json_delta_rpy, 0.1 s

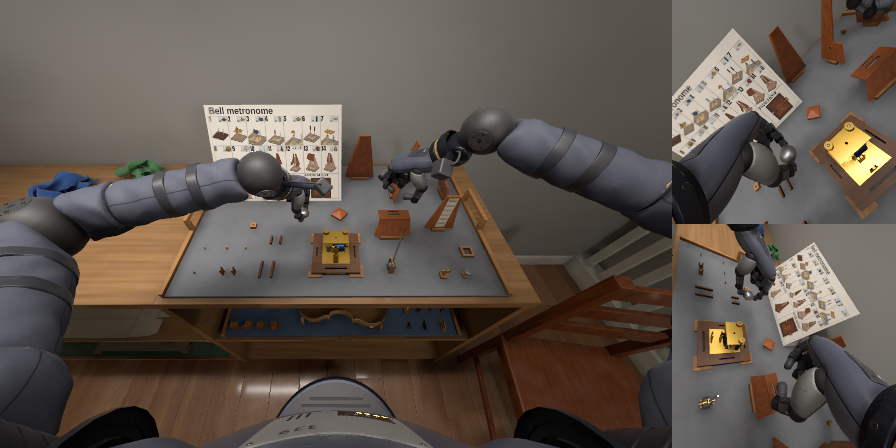R 535 -148 1026, 0 0 -100, 64 77 0, 11, tips 17 29 106, 17 66 108, 6 43 74, -10 40 66, -21 39 59. L 535 85 972, -1 -2 -100, -98 21 1, 13, tips 15 -27 124, 15 -67 125, 6 -45 63, -10 -43 56, -22 -42 51. Base. Head 0 50. Camera 127 0 1410, 64 0 -77, 0 -100 0

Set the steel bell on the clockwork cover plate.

{"right": {"grip": 0.12}, "left": {"position": {"x": -6.8, "y": -19.9, "z": -5.9}, "rotation": {"roll": 0.2, "pitch": -0.3, "yaw": 2.8}, "grip": 0.00}}
